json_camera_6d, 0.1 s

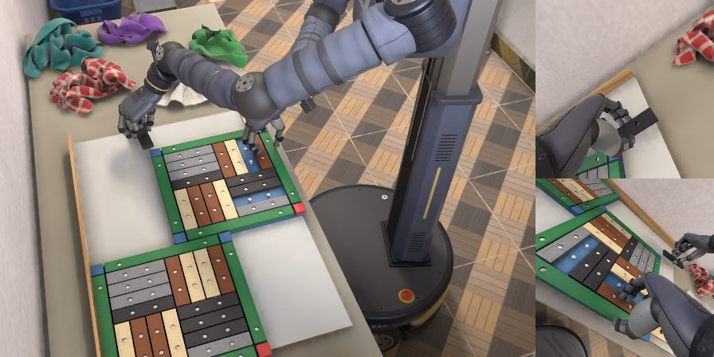R -3 -81 1470, 9 66 74, -95 29 -14, 32, tips 15 21 124, 23 68 124, 6 69 124, -10 41 65, -22 40 58. L -317 -122 1489, 1 67 75, 91 -32 28, 22, tips 15 -28 124, 24 -65 125, 6 -65 125, -10 -40 60, -21 -40 54. Base. Camera 1810, 0 -68 -74
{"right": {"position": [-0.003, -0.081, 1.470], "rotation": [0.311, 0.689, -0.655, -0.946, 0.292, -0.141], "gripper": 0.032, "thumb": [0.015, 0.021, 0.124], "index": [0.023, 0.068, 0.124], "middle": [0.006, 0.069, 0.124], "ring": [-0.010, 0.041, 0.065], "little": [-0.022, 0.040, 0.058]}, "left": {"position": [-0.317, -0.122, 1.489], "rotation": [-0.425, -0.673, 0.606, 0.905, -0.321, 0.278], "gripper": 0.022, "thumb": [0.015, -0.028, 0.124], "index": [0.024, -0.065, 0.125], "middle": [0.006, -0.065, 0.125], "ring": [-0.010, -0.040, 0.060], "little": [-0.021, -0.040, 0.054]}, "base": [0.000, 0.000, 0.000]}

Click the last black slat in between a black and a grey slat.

{"right": {"position": [0.001, -0.072, 1.483], "rotation": [0.312, 0.698, -0.645, -0.942, 0.314, -0.116], "gripper": 0.037, "thumb": [0.015, 0.021, 0.124], "index": [0.025, 0.074, 0.127], "middle": [0.006, 0.074, 0.126], "ring": [-0.010, 0.040, 0.066], "little": [-0.022, 0.040, 0.058]}, "left": {"position": [-0.294, -0.121, 1.467], "rotation": [-0.278, -0.711, 0.645, 0.960, -0.219, 0.173], "gripper": 0.007, "thumb": [0.016, -0.045, 0.119], "index": [0.023, -0.057, 0.123], "middle": [0.006, -0.057, 0.122], "ring": [-0.010, -0.041, 0.057], "little": [-0.021, -0.041, 0.052]}, "base": [0.000, 0.000, 0.000]}
